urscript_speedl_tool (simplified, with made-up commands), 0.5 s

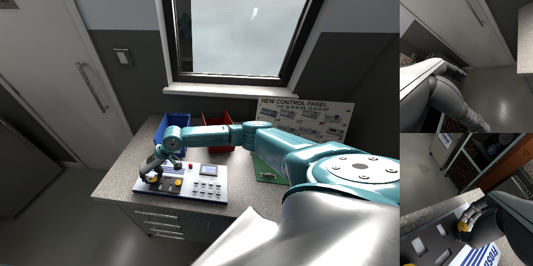R -189 513 296, 0 100 0, -97 0 -24, 14, tips 14 32 124, 24 63 125, 6 60 124. L -486 215 30, 0 100 0, 60 0 -80, 96, tips 15 12 123, 21 -106 124, 4 -106 125. Base. Head -37 41. Camera 567, 0 66 75, 100 0 0

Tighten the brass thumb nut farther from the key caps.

right: speedl(in_tool([0.001, -0.002, 0.000, 0.01, 0.00, 1.24]), a=5)
right: rq_move(255)
right: set_thumb([0.000, 0.000, 0.000])
right: set_index([0.000, 0.000, 0.000])
right: set_middle([0.000, 0.000, 0.000])
left: speedl(in_tool([0.000, 0.000, 0.000, 0.00, 0.00, 0.00]), a=5)
left: rq_move(0)
left: set_thumb([0.000, 0.000, 0.000])
left: set_index([0.000, 0.000, 0.000])
left: set_middle([0.000, 0.000, 0.000])
set_base([0.000, 0.000, 0.000])
set_head([0.00, 0.00])
